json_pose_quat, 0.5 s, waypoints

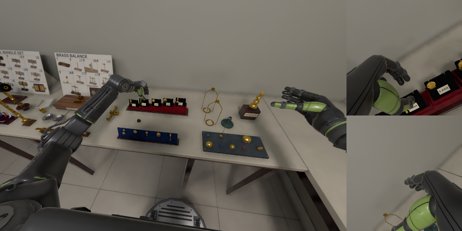R 451 -322 310, 68 70 -20, 72 -70 0, 96, tips 15 -12 123, 21 106 124, 4 106 125, -13 107 122, -28 104 102. L 657 245 114, 19 -16 -97, -98 3 -19, 29, tips 15 -25 124, 24 -69 125, 6 -69 125, -10 -41 66, -21 -39 60. Base. Camera 102 8 553, 68 8 -73, 11 -99 0
{"right": {"position": [0.451, -0.322, 0.310], "rotation": [0.245, -0.713, -0.303, -0.583], "gripper": 0.096, "thumb": [0.015, -0.012, 0.123], "index": [0.021, 0.106, 0.124], "middle": [0.004, 0.106, 0.125], "ring": [-0.013, 0.107, 0.122], "little": [-0.028, 0.104, 0.102]}, "left": {"position": [0.657, 0.245, 0.114], "rotation": [0.014, -0.687, 0.716, -0.121], "gripper": 0.029, "thumb": [0.015, -0.025, 0.124], "index": [0.024, -0.069, 0.125], "middle": [0.006, -0.069, 0.125], "ring": [-0.010, -0.041, 0.066], "little": [-0.021, -0.039, 0.060]}, "base": [0.000, 0.000, 0.000]}

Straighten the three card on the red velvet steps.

{"right": {"position": [0.452, -0.322, 0.310]}, "left": {"position": [0.654, 0.265, 0.110], "rotation": [0.015, -0.689, 0.714, -0.123]}}
